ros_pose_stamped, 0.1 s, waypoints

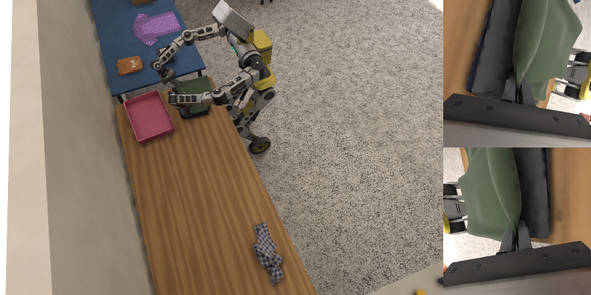R 512 -99 851, -48 31 -82, 87 7 -48, 7. L 497 97 851, -42 -38 -82, -87 -7 48, 8. Base. Camera 666 1423 2393, -14 -51 -85, -93 36 -5
right_pose: {position: {x: 0.5121, y: -0.0991, z: 0.8511}, orientation: {x: -0.678, y: -0.672, z: 0.065, w: 0.290}}
right_gripper: {position: 0.0073}
left_pose: {position: {x: 0.4971, y: 0.0967, z: 0.8510}, orientation: {x: 0.729, y: -0.616, z: -0.042, w: 0.294}}
left_gripper: {position: 0.0077}
base: {forward: 0.0000, left: 0.0000, turn_left: 0.000}

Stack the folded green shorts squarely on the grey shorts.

right_pose: {position: {x: 0.5199, y: -0.0999, z: 0.8462}, orientation: {x: -0.679, y: -0.675, z: 0.060, w: 0.282}}
right_gripper: {position: 0.0055}
left_pose: {position: {x: 0.5054, y: 0.0966, z: 0.8462}, orientation: {x: 0.730, y: -0.620, z: -0.034, w: 0.285}}
left_gripper: {position: 0.0055}
base: {forward: -0.0010, left: 0.0000, turn_left: 0.000}
